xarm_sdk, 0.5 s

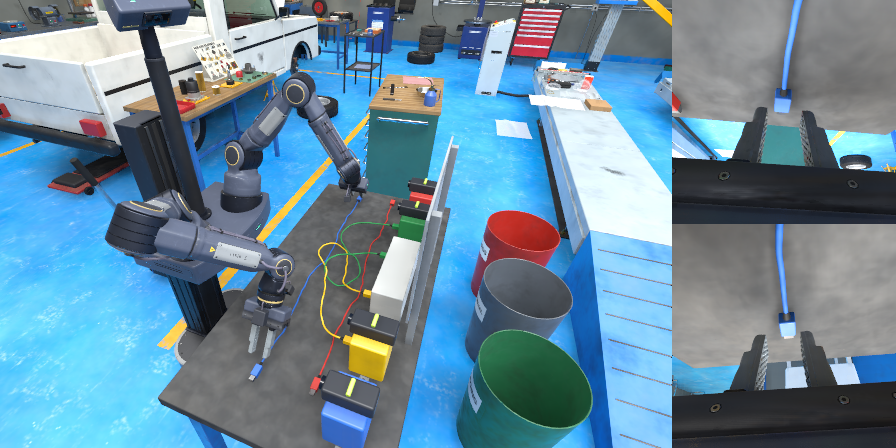R 453 -385 892, 0 -57 -82, 100 -1 0, 30. L 452 401 892, 0 57 -82, -100 -1 -1, 30. Base. Camera 807 -785 1665, -28 75 -60, 93 36 0
right.set_servo_cartesian([453.0, -385.3, 892.1, 180.0, 35.1, 89.6])
right.set_gripper_position(231)
left.set_servo_cartesian([451.8, 400.9, 892.3, -179.6, 34.9, -89.4])
left.set_gripper_position(231)
base.move(0.0, 0.0, 0.0)

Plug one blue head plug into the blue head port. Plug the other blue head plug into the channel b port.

right.set_servo_cartesian([455.7, -393.4, 881.0, 180.0, 35.1, 89.8])
left.set_servo_cartesian([453.1, 409.6, 880.3, -179.6, 34.9, -89.4])
base.move(0.1, 0.0, 0.0)
